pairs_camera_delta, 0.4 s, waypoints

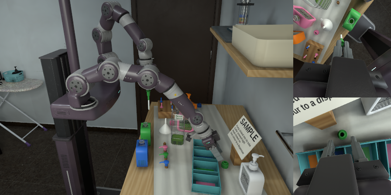R 338 265 1038, 56 80 22, -21 39 -90, 44. L 10 -55 1202, 9 95 30, -96 16 -24, 7. Base. Camera 742, -3 -92 -40

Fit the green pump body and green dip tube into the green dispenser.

R: position x=+0 y=+0 z=+0 | L: position x=-21 y=+46 z=-35 rotation rx=-3.5 ry=+7.5 rz=+3.8 grip=-7 | base forward=+1 left=+0 turn_left=+0.0
